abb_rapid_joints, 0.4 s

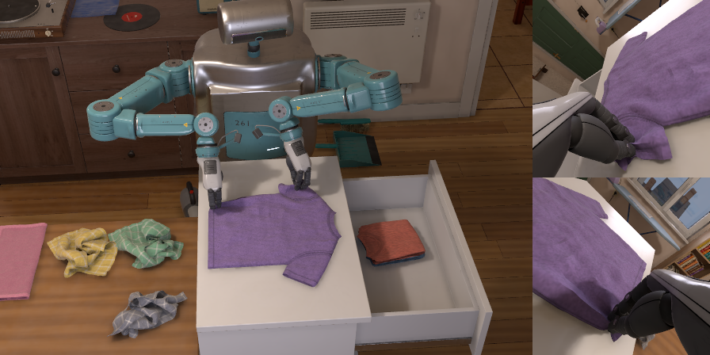R joints 108 41 -92 130 59 -88 89, 469 -124 227, -1 0 -100, 100 0 -1, 0, tips 14 41 125, 22 49 125, 5 51 126. L joints 123 24 -104 133 77 -99 135, 411 109 231, -1 0 -100, -88 -48 1, 0, tips 15 -38 125, 22 -50 126, 7 -51 125. Torso joints 240. Base. Camera 1986 -30 1600, -76 2 -65, 5 100 -2
T_ROB_R: MoveAbsJ [107.6,41.1,-91.9,129.7,59.4,-88.1,89.4], vmax, fine, tool0;
T_ROB_R: g_MoveTo 0.0;
T_ROB_R: Set_thumb [14.2,40.5,125.5];
T_ROB_R: Set_index [21.9,49.4,125.4];
T_ROB_R: Set_middle [5.5,50.7,125.6];
T_ROB_L: MoveAbsJ [123.4,24.3,-104.0,132.9,76.8,-98.8,134.7], vmax, fine, tool0;
T_ROB_L: g_MoveTo 0.0;
T_ROB_L: Set_thumb [15.0,-38.4,125.5];
T_ROB_L: Set_index [21.8,-50.2,125.7];
T_ROB_L: Set_middle [7.3,-51.2,125.3];
Set_torso [240.2];
Set_base [0.0,0.0,0.0];

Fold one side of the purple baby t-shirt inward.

T_ROB_R: MoveAbsJ [109.1,40.5,-89.9,125.1,66.0,-87.8,84.9], vmax, fine, tool0;
T_ROB_R: Set_thumb [19.4,79.6,104.0];
T_ROB_R: Set_index [18.0,25.1,112.4];
T_ROB_R: Set_middle [5.0,38.2,118.1];
T_ROB_L: MoveAbsJ [126.6,29.0,-101.0,128.8,80.6,-94.4,120.8], vmax, fine, tool0;
T_ROB_L: Set_thumb [19.8,-78.2,104.5];
T_ROB_L: Set_index [18.0,-25.8,113.0];
T_ROB_L: Set_middle [5.1,-39.2,118.6];
Set_torso [241.2];
